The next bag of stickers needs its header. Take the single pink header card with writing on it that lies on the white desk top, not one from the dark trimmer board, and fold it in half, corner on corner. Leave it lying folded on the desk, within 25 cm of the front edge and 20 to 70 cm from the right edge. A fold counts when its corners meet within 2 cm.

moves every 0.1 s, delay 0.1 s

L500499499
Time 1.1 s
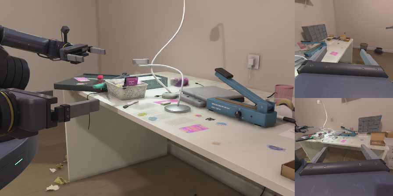C514 R466535389555507583583502445110e395463338 L451530545582507444443515419110e343504532

L507502499501501501500
R499500499 L519507498502502503497
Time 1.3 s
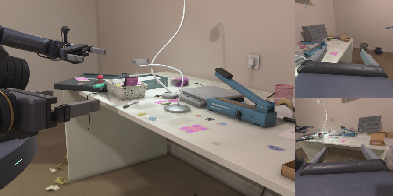C514 R466535389555507583583502445110e395463338 L451530545582507444443515419110e343504532

L533512497503504505500
L542516495505505507500
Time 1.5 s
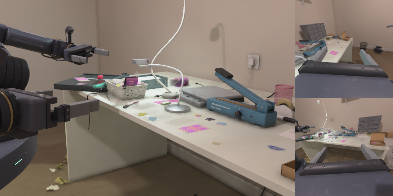C514 R466535389555507583583502445110e395463338 L456532544581510442441515420107e346504534

L547518495506505508500
L548518495506505508496
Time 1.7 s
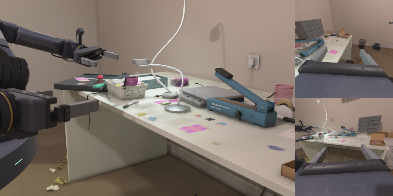C514 R466535389555507583583502445110e395463338 L466535543578516439437514424107e354503540

L549519495505505508500
L549520495505505508500
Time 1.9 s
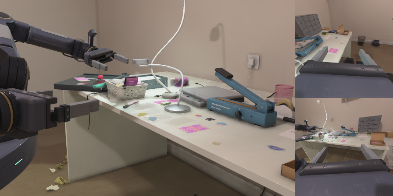C514 R466535389555507583583502445110e395463338 L476539542574523437433514427103e363502544

L547520495506505508500
L547521494506505508496
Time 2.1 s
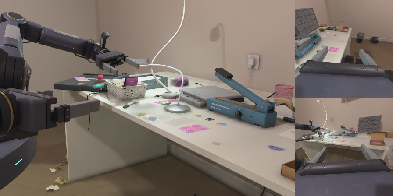C514 R466535389555507583583502445110e395463338 L486544541570530435430512430103e374503549

L546520494506505508500
L546521494506505508500
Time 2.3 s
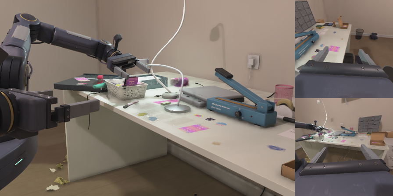C514 R466535389555507583583502445110e395463338 L496548540565536433426511433099e385504552

L545522494506505507500
L545523493506505507500
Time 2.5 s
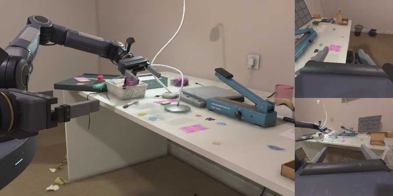C514 R466535389555507583583502445110e395463338 L506553539560542432423509437099e397506553

L545524493506505508500
L543525492506505508500
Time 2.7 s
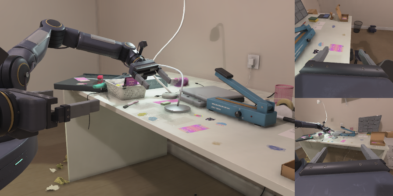C514 R466535389555507583583502445110e395463338 L516558538555548432420508441099e409509553

L543527492505505508500
L542528491505505508500
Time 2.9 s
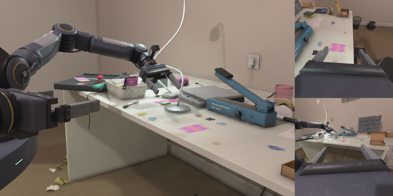C514 R466535389555507583583502445110e395463338 L525564536549554432417505444099e421513552

L539531489506504507500e554533480
L536534487505503506500
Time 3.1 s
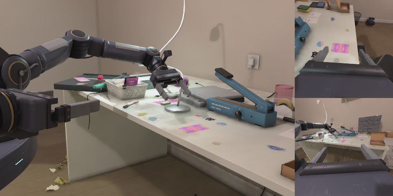C514 R466535389555507583583502445110e395463338 L534570534543559432415502447099e433519548

R499499500 L528532488503502504500
L519527489
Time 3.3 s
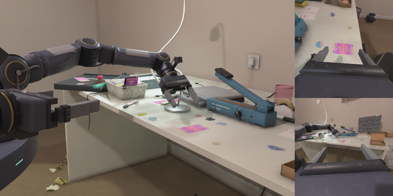C514 R466535389555507583583502445110e395463338 L541577532539562433414500449099e444526544

L508517493501500500500
L502507497
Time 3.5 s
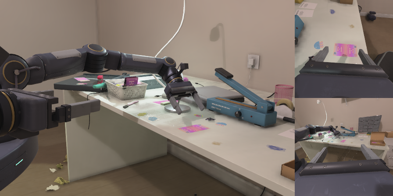C514 R466535389555507583583502445110e395463338 L545582530538563433413499450099e450532539

hold
hold
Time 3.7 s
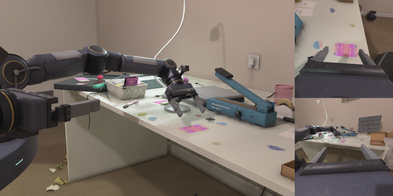C514 R466535389555507583583502445110e395463338 L545583529539563433413500450099e451533539

hold
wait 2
L498497499
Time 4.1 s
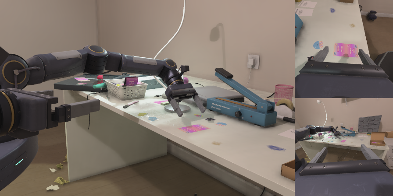C514 R466535389555507583583502445110e395463338 L545583529539564433413500450099e451533539

hold
hold
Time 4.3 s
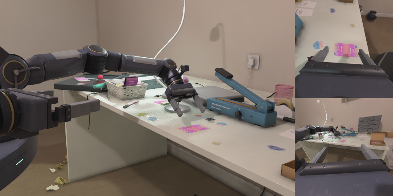C514 R466535389555507583583502445110e395463338 L545583529539564433413500450099e451533539

hold
L501503492
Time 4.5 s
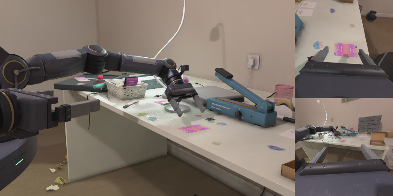C514 R466535389555507583583502445110e395463338 L545583529539563433413500450099e451532539

L502507485
L503511479
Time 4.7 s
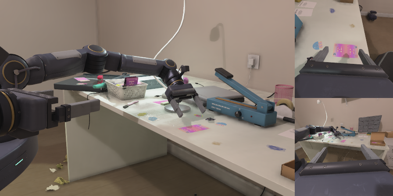C514 R466535389555507583583502445110e395463338 L545584527539563433413500450099e450532539

L504513480
L503515483
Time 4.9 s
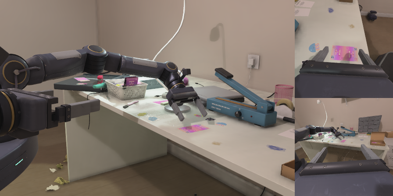C514 R466535389555507583583502445110e395463338 L546587523539563433413500450099e450533539

L502515489
L500514494
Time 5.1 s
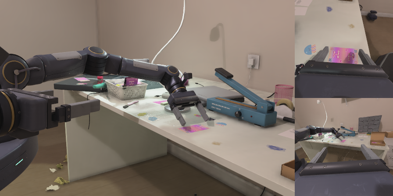C514 R466535389555507583583502445110e395463338 L547590520539563433413500450099e451534539

L500512498
L499507500
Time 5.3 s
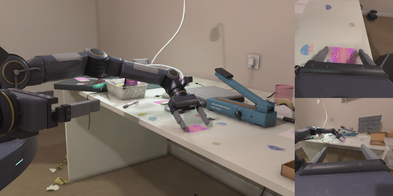C514 R466535389555507583583502445110e395463338 L547593519539563433413500450099e451536539

hold
L499502500500501500497
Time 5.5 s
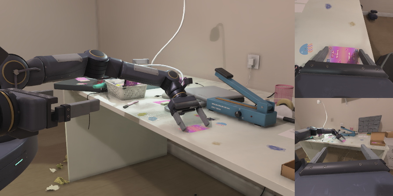C514 R466535389555507583583502445110e395463338 L547594519539563433413500450099e451537538

hold
L498502500501500500500
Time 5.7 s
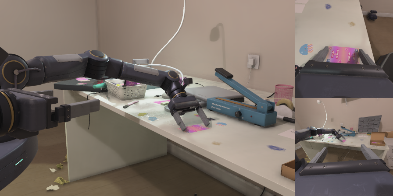C514 R466535389555507583583502445110e395463338 L547594519539563432413500450099e452537538

hold
hold
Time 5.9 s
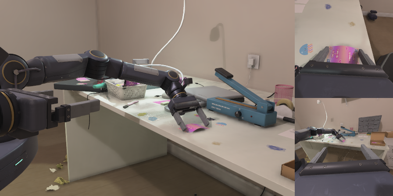C514 R466535389555507583583502445110e395463338 L547594519539563433413500450096e452537538

hold
L499502499501500500490
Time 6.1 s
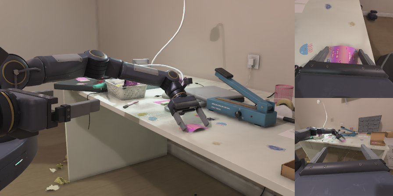C514 R466535389555507583583502445110e395463338 L547594519539563433413500450096e451537538

L500501499501500500490
L500501499501500500490
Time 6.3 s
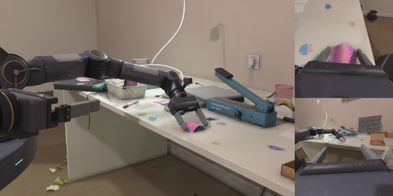C514 R466535389555507583583502445110e395463338 L547594519539563433413500450086e451537538

L499501499501500500490
L499501499500500500490
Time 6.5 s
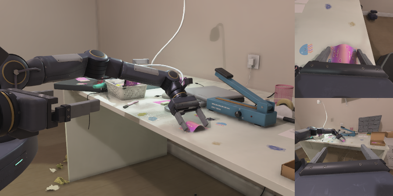C514 R466535389555507583583502445110e395463338 L548594519539563433413500450086e452537538

hold
hold
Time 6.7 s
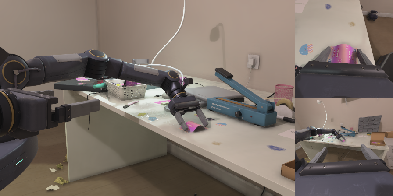C514 R466535389555507583583502445110e395463338 L548594519539563433413500450081e451537538

L498500500501500500490
L498497500501500500490
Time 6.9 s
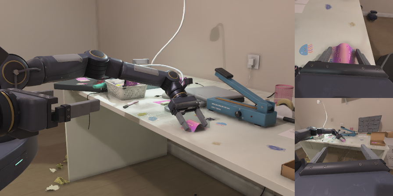C514 R466535389555507583583502445110e395463338 L548594519539563433413500450070e452537538

L499493500501500500490
L499492500500500500490
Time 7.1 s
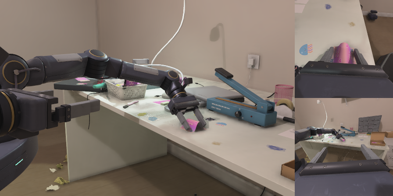C514 R466535389555507583583502445110e395463338 L547593519539563433413500450066e451537539

L499493500500500500490
L499494500
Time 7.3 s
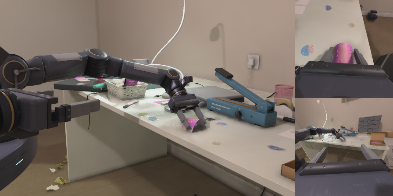C514 R466535389555507583583502445110e395463338 L547592519539563433413500450066e451536539

L499494500
L499496500500500500490
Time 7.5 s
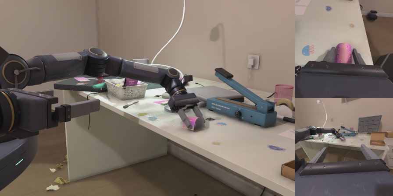C514 R466535389555507583583502445110e395463338 L547591519539563433413500450057e451535539

L499498500500500500490
L499499499500501500490
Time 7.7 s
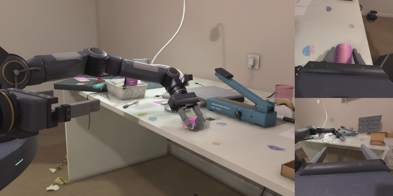C514 R466535389555507583583502445110e395463338 L547590519539563433413500450057e451535539

hold
hold
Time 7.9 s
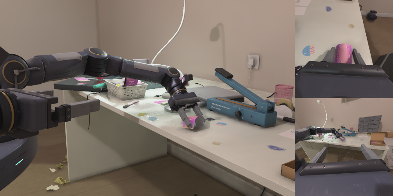C514 R466535389555507583583502445110e395463338 L547591519538563433413500451055e451535539

L499499500500499500490
L499499500500499500490
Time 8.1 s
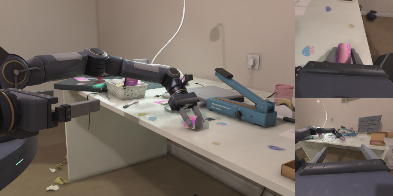C514 R466535389555507583583502445110e395463338 L547591519538563433413500451047e451535538

L498499500500500500490
hold
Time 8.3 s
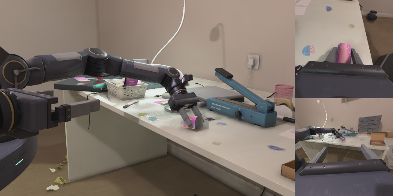C514 R466535389555507583583502445110e395463338 L547591519539563433413500450040e451535539

L499499499500500500490
L499498499500500500490
L499498499500500500490
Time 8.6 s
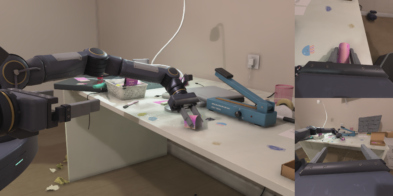C514 R466535389555507583583502445110e395463338 L547591519538563433413500450037e451535539

hold
L499499500501500500490
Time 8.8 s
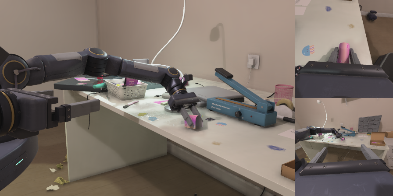C514 R466535389555507583583502445110e395463338 L547590519538563433413500450029e451535539

L499499500501500500490
L499499499500500500490
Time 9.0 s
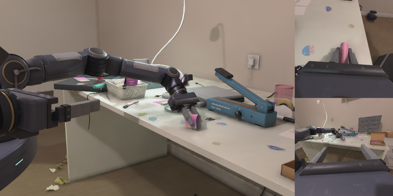C514 R466535389555507583583502445110e395463338 L547591519538563433413500450027e451535539

L499499499500500499490
L499499499500500499491
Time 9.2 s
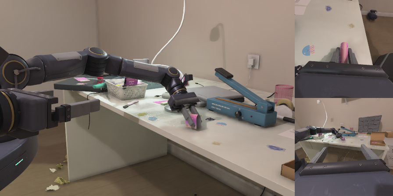C514 R466535389555507583583502445110e395463338 L547591519538564433413500450019e451535539

L499498500500500500492
L500498500500500500492
